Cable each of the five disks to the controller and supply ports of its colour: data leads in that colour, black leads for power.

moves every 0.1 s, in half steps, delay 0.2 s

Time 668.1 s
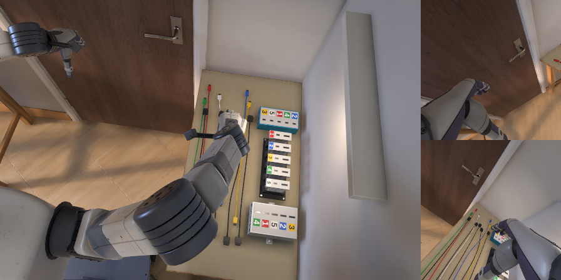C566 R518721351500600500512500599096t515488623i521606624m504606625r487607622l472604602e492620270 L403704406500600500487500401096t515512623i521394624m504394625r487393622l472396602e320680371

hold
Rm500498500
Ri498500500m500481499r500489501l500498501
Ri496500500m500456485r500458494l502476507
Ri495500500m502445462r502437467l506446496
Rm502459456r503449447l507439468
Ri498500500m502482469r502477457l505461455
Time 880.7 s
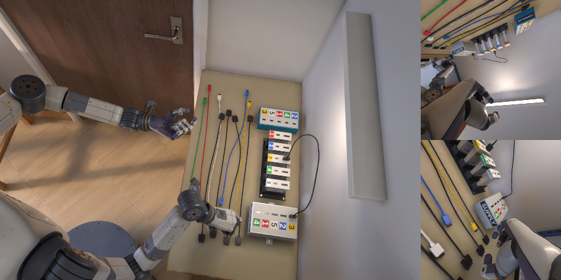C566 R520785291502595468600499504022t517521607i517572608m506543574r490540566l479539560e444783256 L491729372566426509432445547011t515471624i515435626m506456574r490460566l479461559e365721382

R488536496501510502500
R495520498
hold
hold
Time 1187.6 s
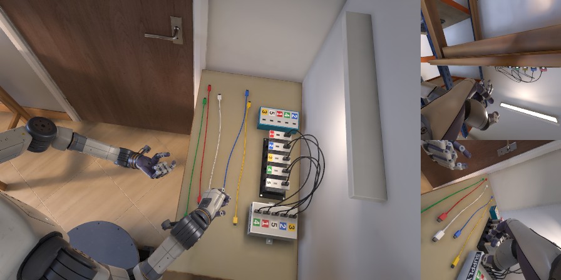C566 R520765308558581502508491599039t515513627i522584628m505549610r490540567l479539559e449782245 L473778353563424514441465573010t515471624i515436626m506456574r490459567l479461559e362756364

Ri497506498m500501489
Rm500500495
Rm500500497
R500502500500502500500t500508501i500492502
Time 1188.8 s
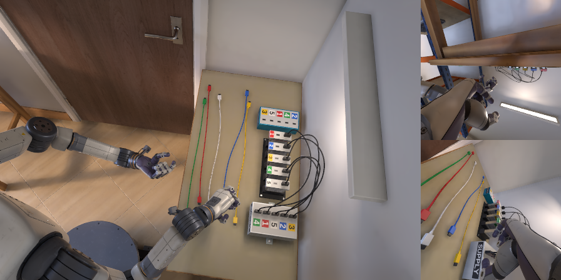C566 R530773308557581486546483587028t516516608i516575608m506544574r490540567l479539559e447782244 L473778352563423514441465573010t515471624i515436626m506456574r490459567l479461559e362755364

R528528511511560500500t500507498i501494498m500500498r500500497l500500498e520498535
R523526510511560502500t500501500i500498500m500500501r500500499l501500500e522494545
R512524515510560505500i500497501m500500501r500500501l500500501e524494555
R505516518509560507500t501501500i500501501m500500501r500500501e528488562
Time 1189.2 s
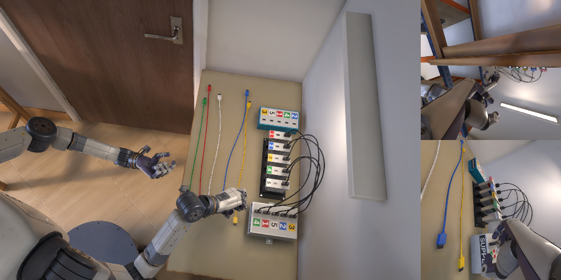C566 R536780309547583470577478560017t516524606i517569607m506544573r490540565l479539558e450782251 L473778352563424514441465573010t515471624i515436626m506456574r490459567l479461559e362756364

R493512520508560510500t500506498i501494498m500500498r500501499l500500499e534486564
R484506519509560512500t500502500i500499500m500500499r500501500l501500500e522484573
R471504520510558515500t500504499i501495499m500500499r500500499l501500499e504484587
R462502523509558518500t500498501i499503501m500500501r500500501l500500501e492480595
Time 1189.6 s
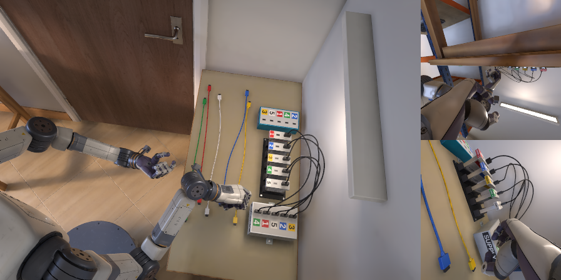C566 R535782312527587460596480522013t517527605i518566607m506544573r490541565l479539559e456779264 L473778352563424514441465573010t515471624i515436626m506456574r490459567l479461559e362756364

R459506522507556519500
R461510522507554519500e480476587
R464522518508548516500e476480571
R469532519507540512500
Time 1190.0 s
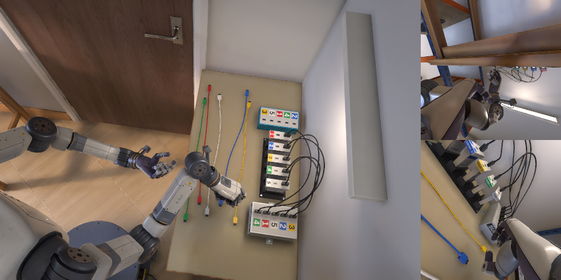C566 R526784316500592460598492482015t517525606i517568607m506544574r490540566l479539560e453775282 L473778353563423514441465573010t515471624i515436626m506456574r490459567l479461559e362755363

R478540511504526509500
R491538505502514506500
R498526501
R500512500
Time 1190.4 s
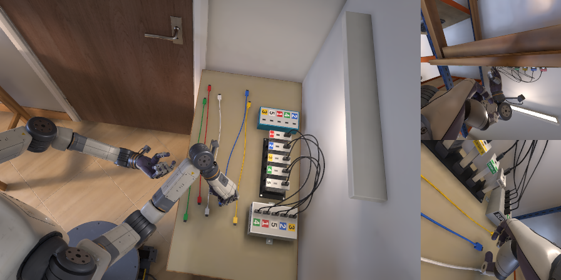C566 R521791319486593465593500462016t517525606i517569608m506544574r490541566l478539560e450773289 L473778353563423514441465573010t515471624i515436626m506456574r490459567l479461559e362755364

hold
hold
hold
R500504500500494500500
R502508499500488500500
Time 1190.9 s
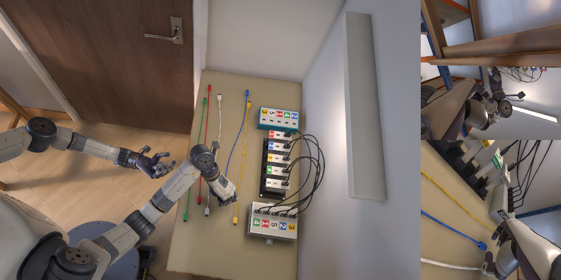C566 R521792319486593465592500462016t517525606i517569608m506544574r490541566l478539560e450773289 L473778353563423514441465573010t515471624i515436626m506456574r490459567l479461559e362755364

R503514497500484500500
R503520497500480500500
R503528497500480500500
R502530499500484500500
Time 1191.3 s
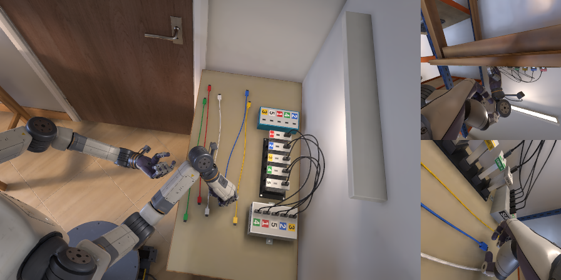C566 R521794319489593464595500470016t517525606i517569608m506544574r490541566l478539560e449775285 L473778353563423514441465573010t515471624i515436626m506456574r490459567l479461559e362755364

R502526499500490500500
R500520500
R500516500
R500512500
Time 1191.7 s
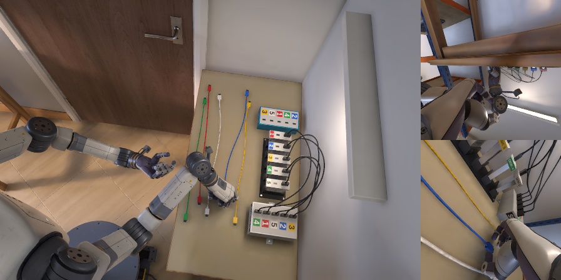C566 R522800319492593463598500479016t517525606i517569608m506544574r490541566l478539560e447777282 L473778352563424514441465573010t515471624i515436626m506456574r490459567l479461559e362755364

R500508500
R500510500i500500501
hold
Rt501505500i501496501
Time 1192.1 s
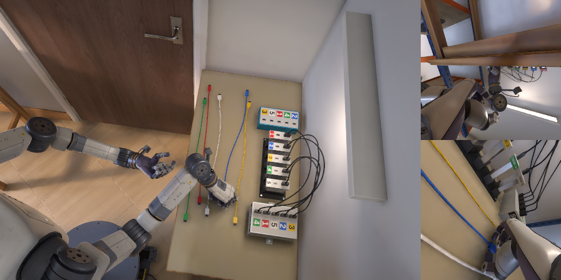C566 R522801318493593463598499479016t517525606i517568607m506544574r490541566l478539560e447777282 L473778352563423514441465573010t515471624i515436626m506456574r490459567l479461559e362755364

hold
hold
Ri500496501
Ri500496501
Rt500497501
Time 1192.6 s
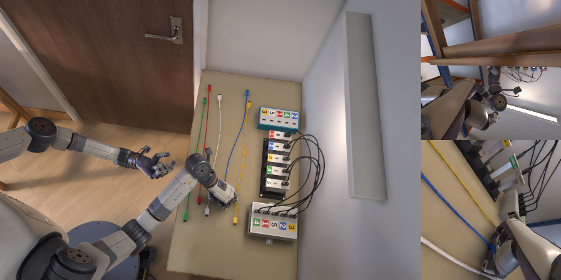C566 R522801318493593464598499479011t517529606i517567607m506544574r490541566l478539560e447777282 L473778352563423514441465573010t515471624i515436626m506456574r490459567l479461559e362755364

Rt500496500i501495500
R496510501499498503500
Ri500498500
Rt501507498i501495498m500500499r500500499l500500499
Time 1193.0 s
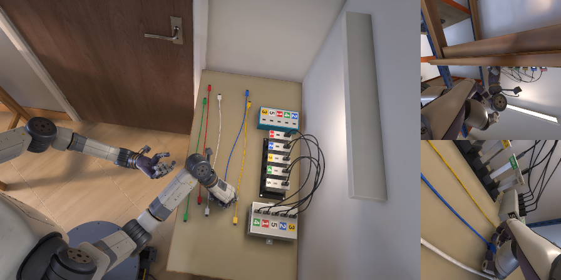C566 R522801318493593464598499479013t517527606i518565607m506544574r490541566l478539560e447777282 L473778352563423514441465573010t515471624i515436626m506456574r490459567l479461559e362755364

Rt501513496i502489496m500500497r500500497l501500497
Rt502518493i503485493
R498504501i502488495m500500497r500500497
R498500501i502488495m500500497r500500497l501500498
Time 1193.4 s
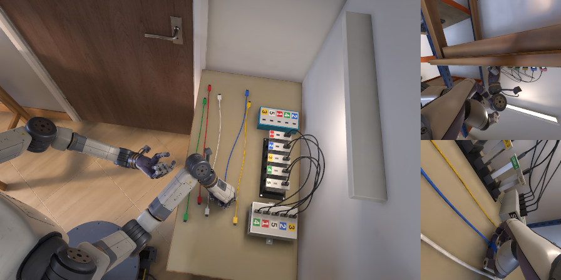C566 R522801318493593463598499480004t518533604i518561605m506544571r490540564l479539557e447777282 L473778352563423514441465573010t515471624i515436626m506456574r490459567l479461559e362755364

R498494501t501513494m500500497l501500498
R498488501t502514493i503486493m500500497r500500497l500500498
R500482500t501513494i503486494m500500497r500500497l500500498
R500480500t500508496i500490496m500500497l500500498
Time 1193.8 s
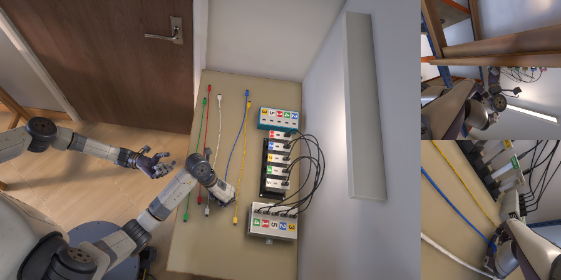C566 R522800319492593463598500480002t518535605i519561607m506544568r490540561l479539555e447777282 L473778353563424514441465573010t515471624i515436626m506456574r490459567l479461559e362756364

R500484500t500505498i497494497m500500497r500501497l500501498
R500490500t501505497m500500497l500501498
Rm500501498
Rr499501499l500501499
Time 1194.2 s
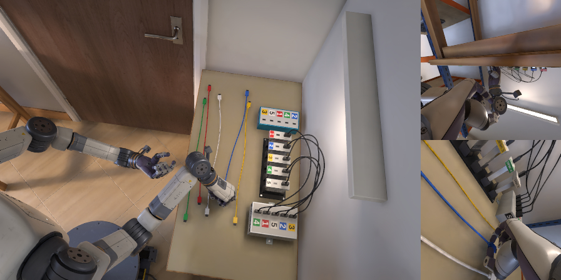C566 R522797319492593463598500480003t518534606i518560607m506544564r490541557l479540552e448777283 L473778353563423514441465573010t515471624i515436626m506456574r490459567l479461559e362755364

hold
hold
R501482504502500499500r500501499l500501499 L503500497492504501500
R499464509506496500500 L505500492484506504500
R496454523516490502500 L506500487474510506500
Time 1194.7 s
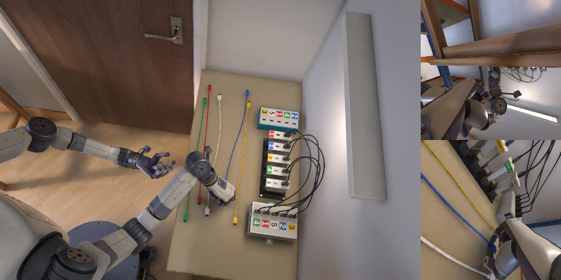C566 R522797319492593463598500480003t518534606i519560607m506545563r490542557l478541551e448777283 L473778353563424514441465573010t515471624i515436626m506456574r490459567l479461559e362755363

R492458535526484507500 L508500486466512507500e507500497
R491472544535478508500 L511500483458514508500e509500495
R491490549540474508500 L512500482456514508500e506502493
R491504549542474507500e487508488 L512500482454512509500e502504493
